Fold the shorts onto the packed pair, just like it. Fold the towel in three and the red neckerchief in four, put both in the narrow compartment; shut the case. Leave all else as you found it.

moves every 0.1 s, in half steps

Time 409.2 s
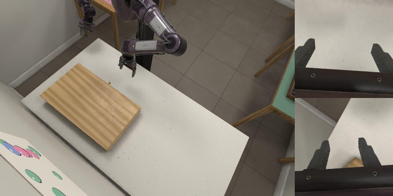C565 R396762502464591480593535496050e418692596 L487753414492599489419500558099e547646385

hold
hold
hold
hold
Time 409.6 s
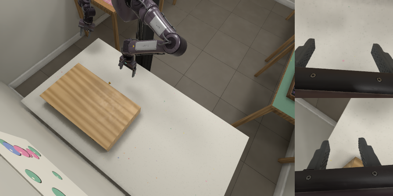C565 R396762502464591480593535496050e418692596 L487753414492599489419500558099e547646385

hold
hold
hold
hold
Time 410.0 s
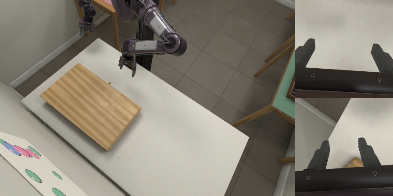C565 R396762502464591480593535496050e418692596 L487753414492599489419500558099e547646385

done
